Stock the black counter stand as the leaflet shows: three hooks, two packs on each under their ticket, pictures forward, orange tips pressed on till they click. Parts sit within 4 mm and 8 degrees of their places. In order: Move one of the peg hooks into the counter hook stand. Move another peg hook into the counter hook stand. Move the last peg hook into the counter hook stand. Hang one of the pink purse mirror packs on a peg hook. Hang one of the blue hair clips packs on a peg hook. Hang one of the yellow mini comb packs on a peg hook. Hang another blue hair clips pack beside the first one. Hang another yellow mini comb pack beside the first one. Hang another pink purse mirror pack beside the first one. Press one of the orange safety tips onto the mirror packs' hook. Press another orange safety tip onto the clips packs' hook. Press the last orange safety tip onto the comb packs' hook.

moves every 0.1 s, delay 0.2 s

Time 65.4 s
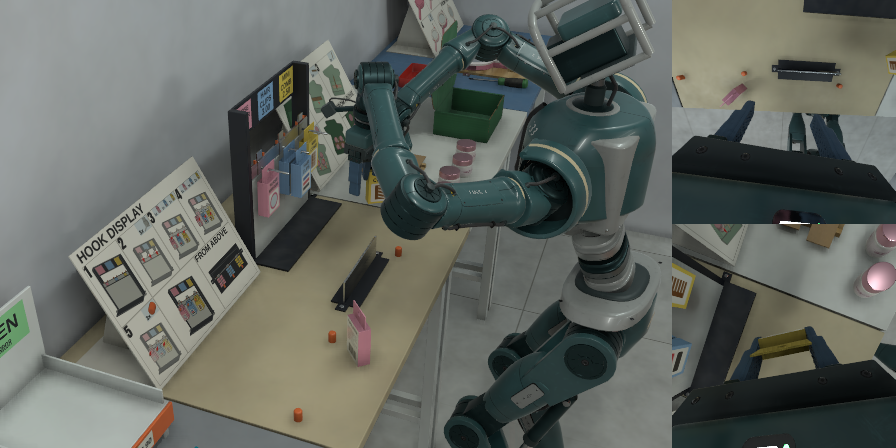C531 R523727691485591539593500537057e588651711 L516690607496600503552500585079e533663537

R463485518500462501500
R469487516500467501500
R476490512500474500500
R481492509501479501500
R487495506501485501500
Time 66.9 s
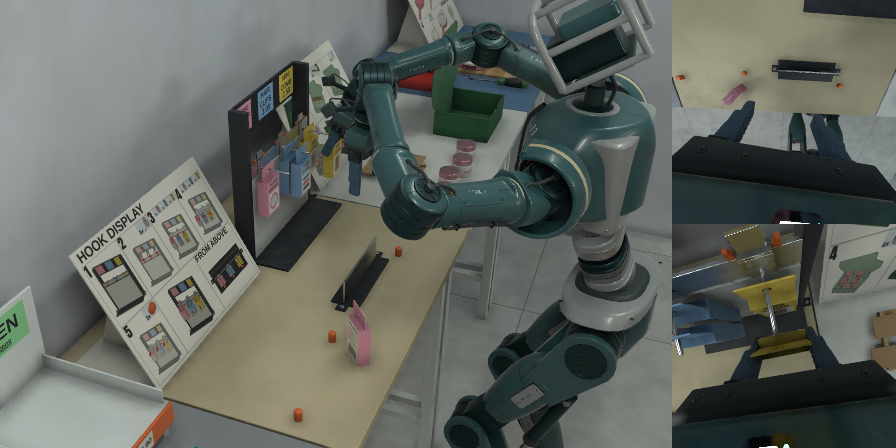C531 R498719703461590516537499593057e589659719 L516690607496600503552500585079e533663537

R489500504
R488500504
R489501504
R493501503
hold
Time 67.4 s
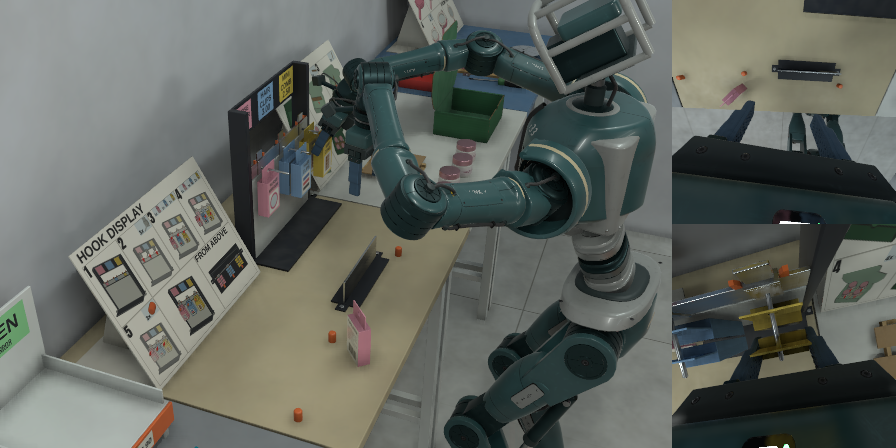C531 R492719705461590516537499593057e586663715 L516690607496600503552500585079e533663537

hold
hold
R500501500500500500511
hold
hold
hold
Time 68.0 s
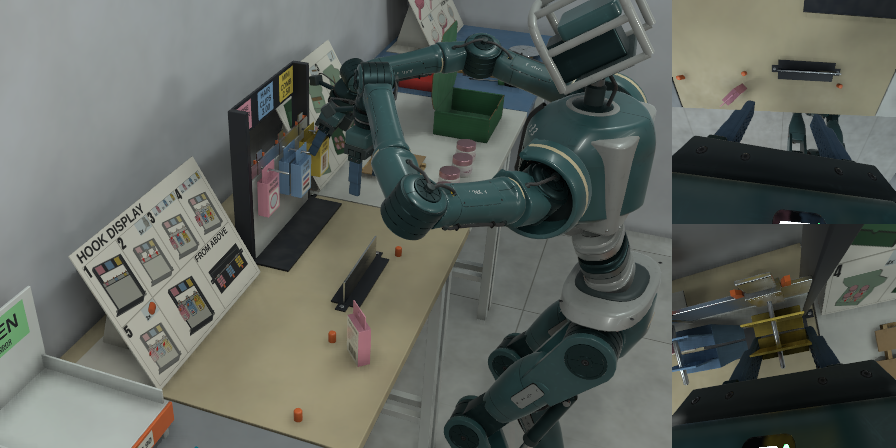C531 R491719706460590516537499593067e585663714 L516690607496600503552500585079e533663537

R505499498500500500511
R514497495
R528492493500500499500
R541486494500500498500e526473524
R551483501499501497500e533471528
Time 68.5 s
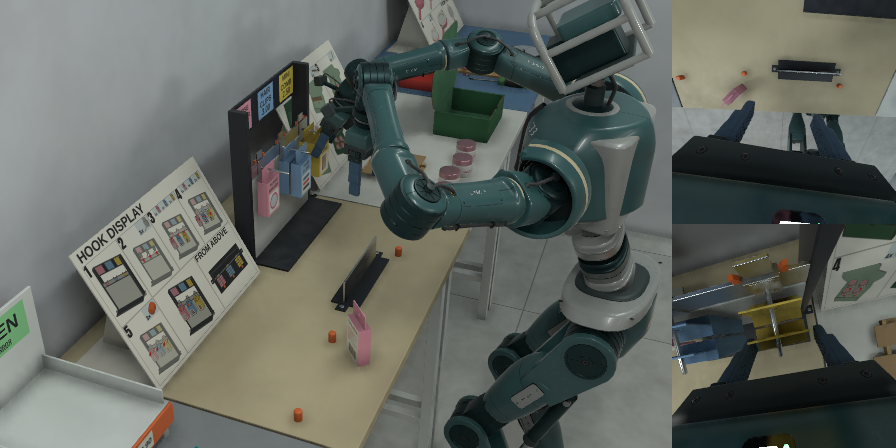C531 R497718704461590516537499593079e589659719 L516690607496600503552500585079e533663537

R556483513498502495500e539477532
R558484522497503493500e542483532
R558484524497503493500e544486530
R558485524497503493500e546489527
R559484524496503493500
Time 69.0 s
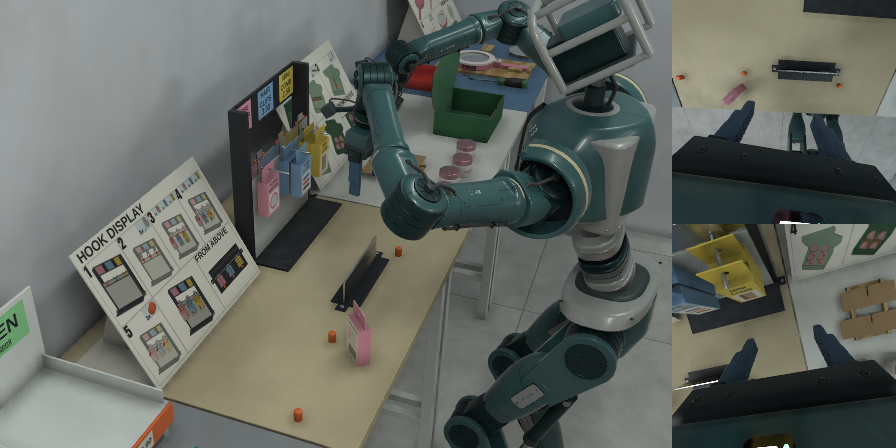C531 R526709711469594515540499592079e610648735 L516690607496600503552500585079e533663537

R559485524496503493500
R558484524497503493500
R558484524497504493500
R558484524497504493500e550504512
R558484524497503493500e550506509
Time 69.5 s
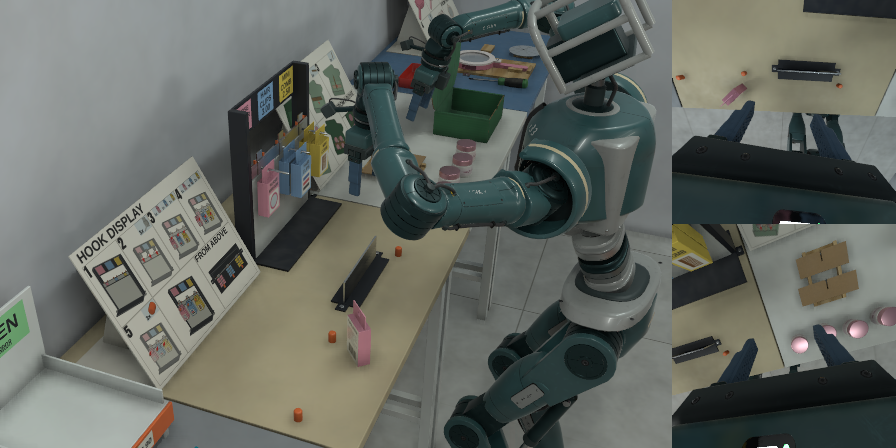C531 R558701723480597510546500589079e637647748 L516690607496600503552500585079e533663537

R558484524496503493500e549511507
R557485523496503493500
R554486522497503493500
R545488518497502494500
R532492513498502496500
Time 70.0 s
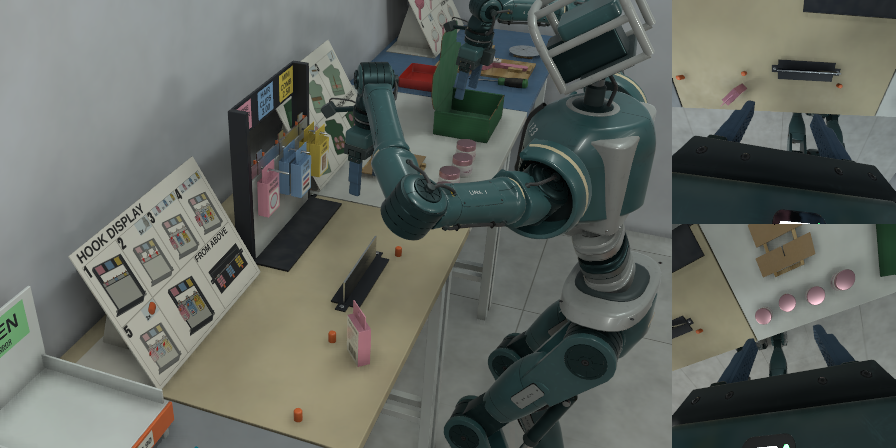C531 R588693736492600505551500586079e664654751 L516690607496600503552500585079e533663537

R518495508499501497500
hold
hold
hold
hold
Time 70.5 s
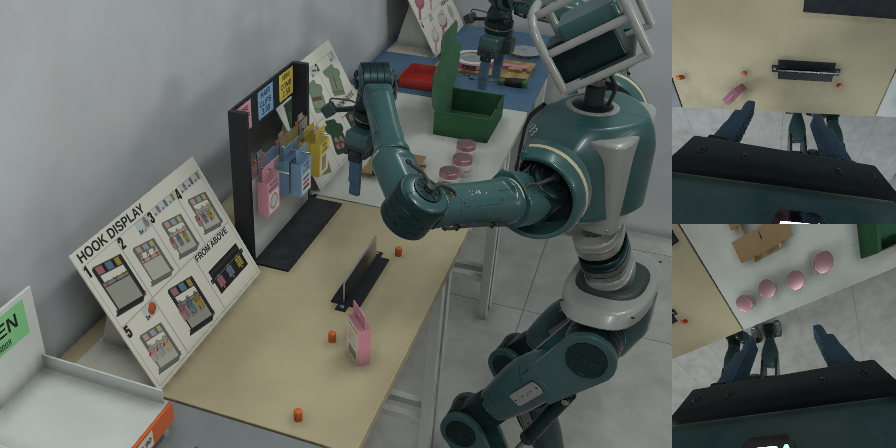C531 R597690739496600503552500585079e670658752 L516690607496600503552500585079e533663537

B496501500
B484506500
R501499499 B469512500
B458516500
B455516501
B461514501
